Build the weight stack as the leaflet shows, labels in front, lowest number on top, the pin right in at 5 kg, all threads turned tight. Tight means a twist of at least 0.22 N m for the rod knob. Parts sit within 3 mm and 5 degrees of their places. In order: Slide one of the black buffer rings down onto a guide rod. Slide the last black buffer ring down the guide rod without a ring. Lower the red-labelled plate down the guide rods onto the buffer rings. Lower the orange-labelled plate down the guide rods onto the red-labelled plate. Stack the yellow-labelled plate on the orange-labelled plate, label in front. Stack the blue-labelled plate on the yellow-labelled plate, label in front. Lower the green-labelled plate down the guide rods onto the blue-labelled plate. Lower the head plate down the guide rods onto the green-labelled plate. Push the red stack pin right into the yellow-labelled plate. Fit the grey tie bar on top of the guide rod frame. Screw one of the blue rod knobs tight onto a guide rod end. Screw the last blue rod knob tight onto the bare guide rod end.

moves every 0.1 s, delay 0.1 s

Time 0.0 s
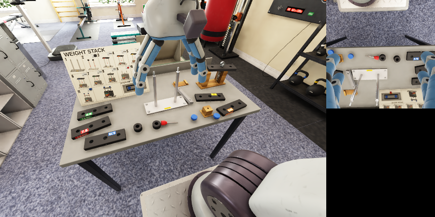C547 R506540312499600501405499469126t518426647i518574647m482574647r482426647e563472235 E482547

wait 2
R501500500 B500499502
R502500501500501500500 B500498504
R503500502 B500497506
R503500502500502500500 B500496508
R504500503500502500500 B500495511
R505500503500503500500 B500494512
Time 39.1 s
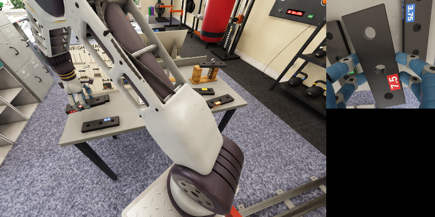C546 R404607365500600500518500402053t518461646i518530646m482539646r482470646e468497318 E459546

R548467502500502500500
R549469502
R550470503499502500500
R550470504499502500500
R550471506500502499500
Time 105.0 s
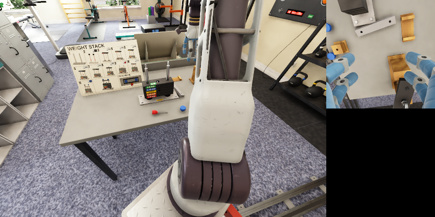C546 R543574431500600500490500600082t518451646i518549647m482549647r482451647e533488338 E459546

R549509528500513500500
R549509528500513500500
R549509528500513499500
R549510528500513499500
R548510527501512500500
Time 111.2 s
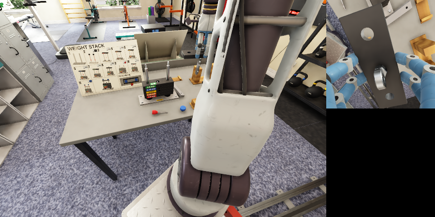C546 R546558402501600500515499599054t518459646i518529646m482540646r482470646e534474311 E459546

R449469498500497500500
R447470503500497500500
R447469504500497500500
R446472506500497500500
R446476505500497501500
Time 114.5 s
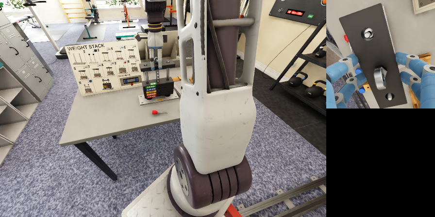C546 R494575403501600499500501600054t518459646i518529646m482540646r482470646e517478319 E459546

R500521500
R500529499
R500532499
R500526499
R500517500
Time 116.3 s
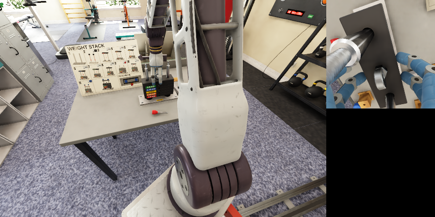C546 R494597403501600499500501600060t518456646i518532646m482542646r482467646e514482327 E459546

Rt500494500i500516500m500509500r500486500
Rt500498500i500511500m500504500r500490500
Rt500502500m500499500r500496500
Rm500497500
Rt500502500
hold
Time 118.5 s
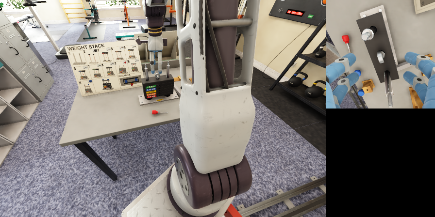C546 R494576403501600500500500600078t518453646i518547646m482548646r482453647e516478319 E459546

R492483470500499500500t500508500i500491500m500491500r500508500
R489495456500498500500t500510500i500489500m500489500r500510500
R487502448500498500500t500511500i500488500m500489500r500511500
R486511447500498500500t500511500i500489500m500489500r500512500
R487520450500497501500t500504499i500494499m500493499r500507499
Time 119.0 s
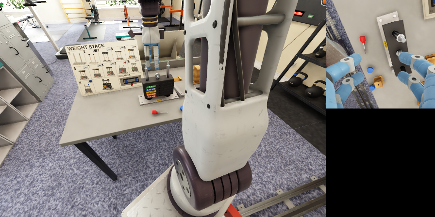C546 R490567386501600500498500600055t518464646i518535646m482536646r482464647e519472302 E459546

R490533460499497501500t500514497i500479495m500479495r500521495
R493544470499497500500t500502500i500499500m500499500r500501500
R496553484499497500500t500504500i500494500m500494500r500506499
R498556492500498501500t500496501i500508502m500507502r500493502
R500557498500498501500t500498501i500505501m500504501
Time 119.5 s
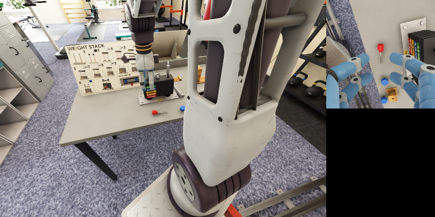C546 R485585368501600500493500600033t518474646i518523645m482524645r482477645e518470297 E459546

R500555499i500505501
R500549500501498500500
R500542499
R500533499500499501500
R500525500
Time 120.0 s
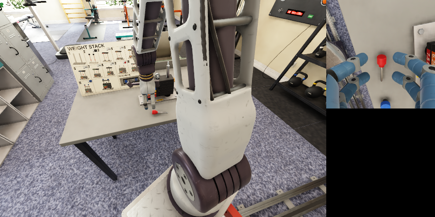C546 R485612367501600500490500599039t518472647i518528646m482527646r482473646e510476313 E459546

R501514500
hold
R500500500
hold
R500501500
R500509502500501500500
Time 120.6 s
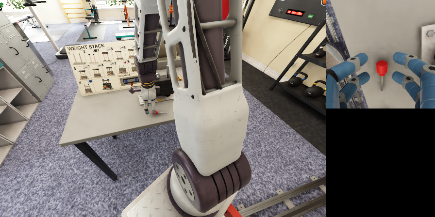C546 R485619367500600500489500599039t518472647i518528646m482527646r482473646e508479318 E459546

R501517503500503499500
R501520502
R500517500
R500511500
hold
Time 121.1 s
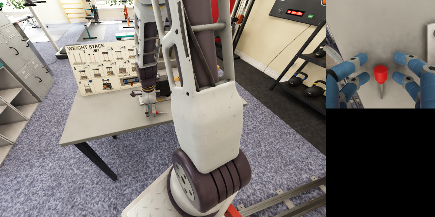C546 R485627368501600500492500600039t518472647i518528646m482527646r482473646e505483324 E459546

hold
R500500500t500502500i500499500m500499500r500501500
Rt500505500i500495500m500495500r500505500
Rt500508500i500492500m500492500r500508500
Rt500507500i500489500m500490500r500510500
Rt500505500i500495500m500496500r500504500
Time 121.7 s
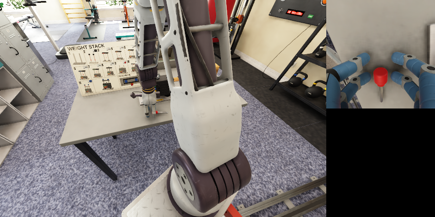C546 R485628368501600500492500600031t518477647i518524646m482524646r482477646e505483325 E459546

Rt500504500i500495500m500496500r500504500
Rt500503499i500496499m500496499r500505499
Rt500507497i500489496m500488496r500513496
Rt500512494i500482491m500480491r500520491
Rt500512495i500483492m500478490r500522490
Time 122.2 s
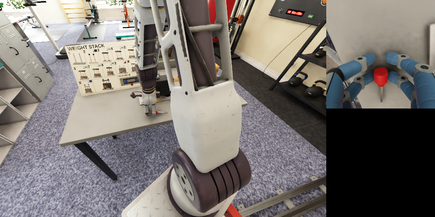C546 R485628368501600500492500600013t518485645i518514645m482519646r482482647e505483325 E459546

Rt500507497i500490495
Rt500501500i500498500m500483493r500517493
Rt500494503i500507504m500493498r500507498
Rt500492503i500511504m500497499r500502499
Rt500495501i500507502m500494498r500505498
R500498500t500497502i500507503m500497501r500502501
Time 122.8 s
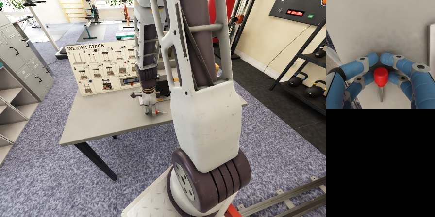C546 R485628368501600500492500600006t518487645i518509644m482518646r482482646e505483325 E459546

R502489500501495501500r500503501
R504480500502489501500m500496500r500504500
R509477499503476500500r500505499
R513481499503464500500m500495499
R517486499504458500500r500506498
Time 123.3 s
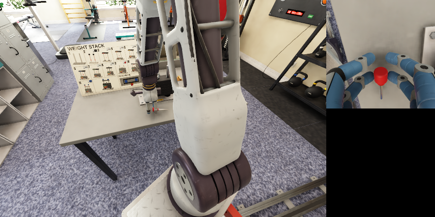C546 R487621368500600503475497597015t518484647i518516646m482519648r482481648e509479319 E459546

R517491499505456499500m500494499
R517493498505455498500m500494498r500506498
R517493499505456497500m500493498r500507498
R517493499505456497500m500493497
R516492499506456496500m500492497
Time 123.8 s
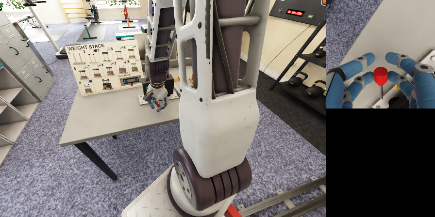C546 R496616368497599510414492550016t518484647i518516646m482518648r482482648e515475311 E459546

R516493499506457495500r500508497
R514493502506459495500
R510495507504469496500m500492497r500509497
R505496511503480497500m500491497r500509497
R501499508501490498500
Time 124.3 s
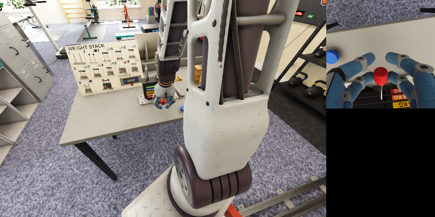C546 R503612369495598518402498481016t518484647i518516646m482518647r482482647e520473306 E459546

R500500503r500510496
Rm500490496
hold
Rr500511496
R500500501m500489496
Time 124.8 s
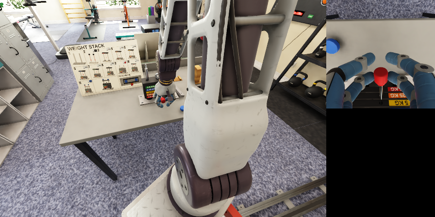C546 R504612371495598518404500472016t518484647i518516646m482518647r482482647e520473307 E459546

R500499503501500501500
R499499505502500501500r500512496
R499499506m500488496
R498500506
R499499505r500513496
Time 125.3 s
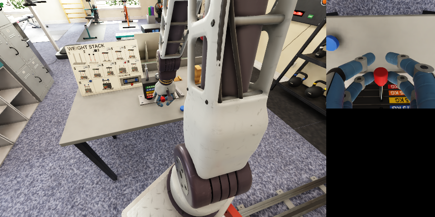C546 R503612373494598520404500472016t518484647i518516646m482518647r482482647e520473307 E459546

R499500504m500487496
hold
R500500501r500514495
Rm500486495
hold
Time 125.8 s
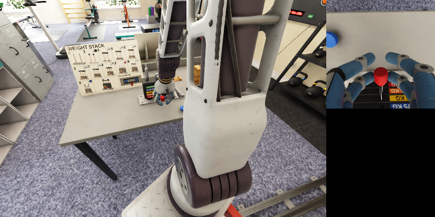C546 R503612374494598520404500473016t518484647i518516646m482518647r482482647e520473308 E459546

hold
R498500504m500485495r500515495
R497500511
R496500516m500485494
R496500517
R495500517m500484494r500516494
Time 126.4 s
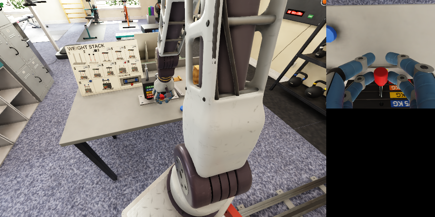C546 R502612378494598520404500473016t518484647i518516646m482518647r482482647e519474311 E459546

R495500517
R496500515
R497500512m500484494
R498500510r500517494
R498500508m500483493r500517493
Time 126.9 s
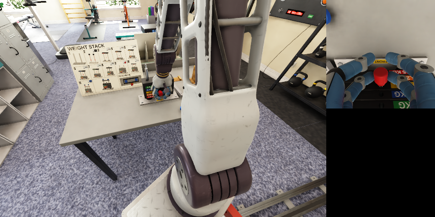C546 R500612386494598520404500473016t518484647i518516646m482517647r482482647e518477316 E459546

R499500505
Rr500518493
hold
Rm500482493
R500500500500500500500
hold
Rr500519492
Rm500481493
hold
R500500500
Rr500519492
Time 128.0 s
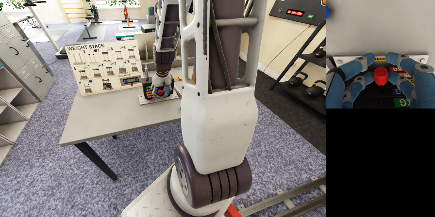C546 R499612388494598519404500473016t518484647i518516646m482518647r482483647e518477317 E459546

Rm500480492
Rr500520492
Rt500497500i500503500m500482492r500517492
Rt500494500i500506500m500486493r500513493
Rt500491500i500509500m500491494r500509494
Rt500493500i500508500m500493495r500507495
Rm500495496r500506496
Rt500498500m500496497r500504497
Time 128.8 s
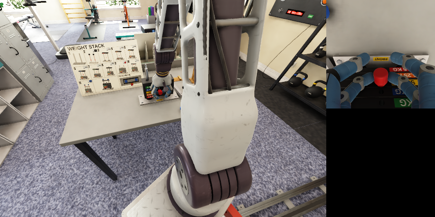C546 R499612388494598519404500472033t518475647i518525647m482518645r482482645e518477317 E459546

Rm500497498r500503498
Rm500498499r500501499
Rm500499500r500500499
Rm500501500r500499500
Rm500502501r500498501
Rm500503501r500497502
Rm500505502r500495502
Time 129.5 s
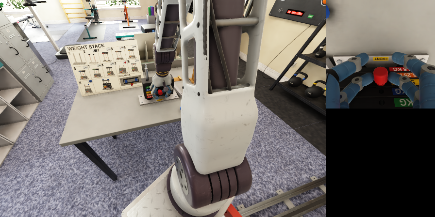C546 R499612388494598519404500473036t518474647i518526647m482520644r482480644e518477317 E459546

R500496498m500505502r500495502
R501485494
R503474492t500498500i500502500m500504501r500496501
R505470494500499500500t500495500i500506500m500507500r500494500
R511472499499498499500t500491500i500509500m500510500r500491500
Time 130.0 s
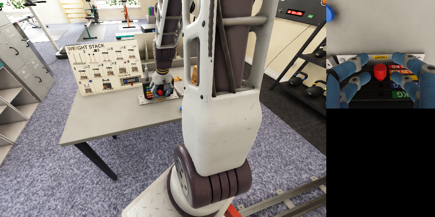C546 R500606386494598519404500473037t518473647i518526647m482525647r482474647e519475312 E459546

R524478506497498499500t500490500i500511500m500511500r500489500
R538484511496498499500t500489500i500511500m500512500r500488500
R548488516496498499500t500489500i500511500m500512500r500488500
R550489522497497498500t500489500i500511500m500512500r500488500
R546490531496497498500t500489500i500512500m500512500r500488500
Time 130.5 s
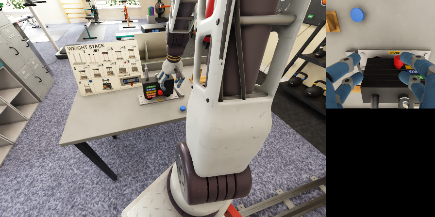C546 R515595389495599515405500469066t518458647i518541647m482541647r482459647e525473307 E459546

R538490540496498498500t500489500i500512500m500511500r500488500
R526491550496498498500t500490500i500510500m500510500r500490500
R515494554496497498500
R509504554496497498500
R506518547496497498500
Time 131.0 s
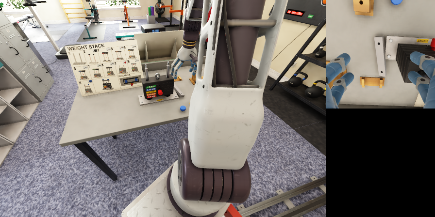C546 R532590411497600507407500464098t518442647i518557647m482557647r482443647e530480324 E459546

R503536530497497498500
R501548514497497499500
R500548504498498499500
R500542501
R500532499500499500500
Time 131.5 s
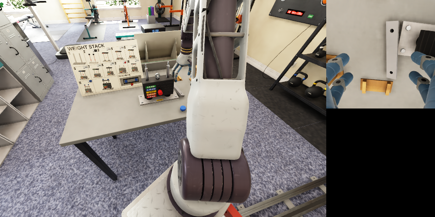C546 R534608424499600500409499460100t518442647i518557647m482558647r482442647e531494345 E459546

R500524499
R500512500500500500500
hold
hold
R499506500
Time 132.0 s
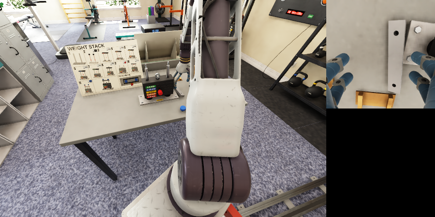C546 R534619424500600500409500459100t518442647i518557647m482558647r482442647e531498349 E459546

R498512501
R498515501
R499512501
R500512500
R500510500
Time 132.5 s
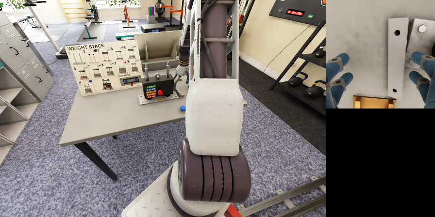C546 R533624425500600500409500459100t518442647i518557647m482558647r482442647e531501352 E459546

R500506500
hold
hold
Rt500504500i500497500m500498500r500503500
Rt500508500i500494500m500494500r500506500
Rt500511500i500491500m500491500r500509500
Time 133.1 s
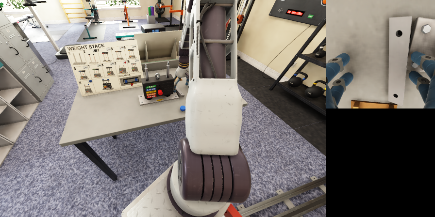C546 R533626425500600500409500459096t518444647i518556647m482557647r482444647e531502353 E459546

Rt500509500i500489500m500489500r500511500
Rt500506500i500489500m500489500r500511500
Rt500504500i500488500m500489500r500511500
Rt500504500i500489500m500489500r500511500
Rt500506500i500495500m500502500r500505500
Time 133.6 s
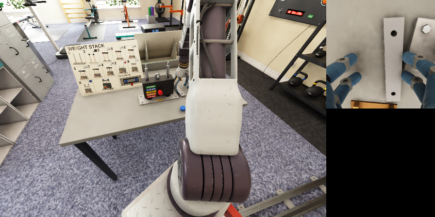C546 R533626425499600500409500459069t518456647i518541647m482542647r482459647e531502353 E459546

Rt500507500i500495500r500505500
Rt500504500
Rt500505500i500499500
Rt500503499i500494499m500493499r500505499
Rt500505499i500491498m500489499r500508498
